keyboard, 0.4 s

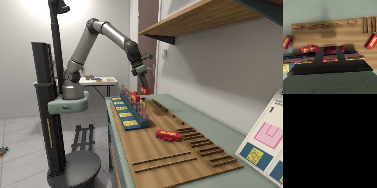R 27 165 834, 37 92 12, 31 0 -95, 39. Base. Camera 364, 1 26 97, 100 -3 0

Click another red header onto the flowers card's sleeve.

> a73 r11 w70 l1 x9
